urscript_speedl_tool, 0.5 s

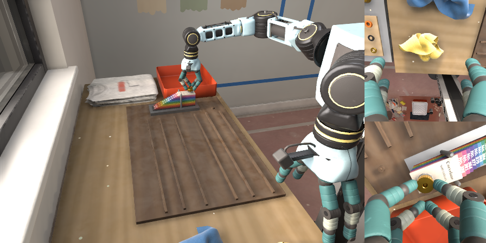R 33 521 1121, 0 100 0, -99 0 15, 20, tips 19 -18 130, 19 18 131, -19 5 130, -19 -6 130. L 216 362 313, 0 100 0, -25 0 97, 112, tips 19 66 131, 19 -66 131, -19 -66 131, -19 66 131. Base. Camera 1434, -1 54 84, 100 1 0

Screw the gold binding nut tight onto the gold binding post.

speedl(in_tool([0.021, -0.031, 0.000, -0.01, -0.01, 2.21]), a=5) # right
rq_move(243) # right
set_thumb([0.000, 0.000, 0.000]) # right
set_index([0.000, 0.000, 0.000]) # right
set_middle([0.000, 0.000, 0.000]) # right
set_ring([0.000, 0.000, 0.000]) # right
speedl(in_tool([0.000, 0.000, 0.000, 0.00, 0.00, 0.00]), a=5) # left
rq_move(0) # left
set_thumb([0.000, 0.000, 0.000]) # left
set_index([0.000, 0.000, 0.000]) # left
set_middle([0.000, 0.000, 0.000]) # left
set_ring([0.000, 0.000, 0.000]) # left
set_base([0.000, 0.000, 0.000])
